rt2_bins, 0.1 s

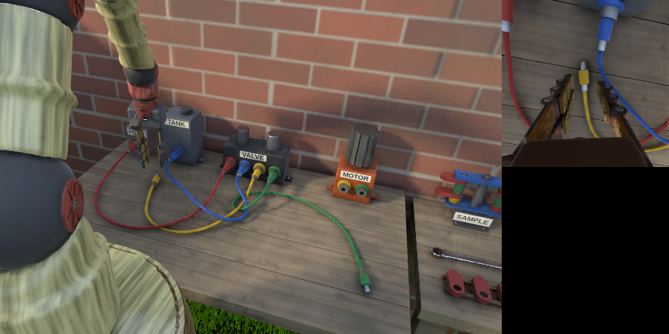R 654 237 88, 6 1 -100, 23 -97 0, 36. Base. Camera -181 -309 693, 81 24 -54, 31 -95 4

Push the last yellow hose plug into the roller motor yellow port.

0 126 128 118 128 128 128 185 128 128 128
